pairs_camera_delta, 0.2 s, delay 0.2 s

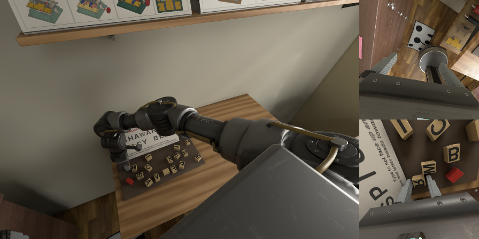R -263 225 764, 0 68 73, 38 67 -63, 38. L -483 361 402, 0 68 73, 82 -42 39, 110. Base. Head -35 47. Camera 744, 0 -68 -73

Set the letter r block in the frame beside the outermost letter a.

R: position x=+0 y=-4 z=-3 grip=-17 | L: position x=+0 y=+0 z=+0 | base forward=+0 left=+0 turn_left=+0.0
